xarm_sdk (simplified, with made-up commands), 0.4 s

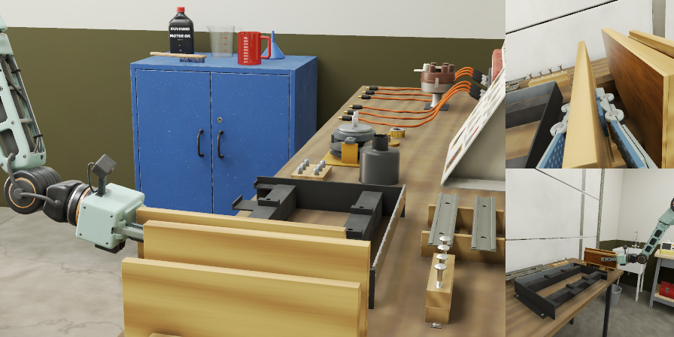R 737 -213 118, 98 -2 -22, -2 -100 0, 19. Base. Camera 1087 -1216 521, -26 93 -26, 96 27 0
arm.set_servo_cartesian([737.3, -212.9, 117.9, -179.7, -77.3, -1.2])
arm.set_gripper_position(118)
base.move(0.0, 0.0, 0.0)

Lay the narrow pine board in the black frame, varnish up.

arm.set_servo_cartesian([694.8, -170.3, 151.0, -135.7, -73.3, -44.0])
arm.set_gripper_position(12)
base.move(0.1, 0.1, 0.0)
